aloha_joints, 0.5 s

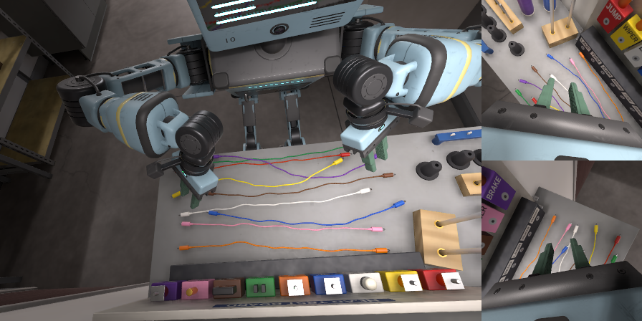R joints 161 40 -102 111 -88 105 -64, 518 -246 187, 33 -38 -86, -78 -62 -2, 33. L joints 155 35 -86 114 -86 114 -67, 481 194 222, 38 34 -86, 64 -77 -2, 29. Torso joints 275. Base. Camera 676 -50 734, -41 -10 -91, 5 99 -14
[2.710, 0.611, -1.498, 1.984, -1.502, 1.996, -1.166, 0.27, 2.809, 0.693, -1.786, 1.933, -1.539, 1.826, -1.112, 0.30, 0.275, 0.000, 0.000, 0.000]

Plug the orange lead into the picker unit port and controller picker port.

[2.708, 0.611, -1.499, 1.984, -1.503, 1.994, -1.166, 0.27, 2.662, 0.702, -1.912, 1.728, -1.694, 1.729, -1.013, 0.30, 0.276, 0.000, 0.000, 0.000]
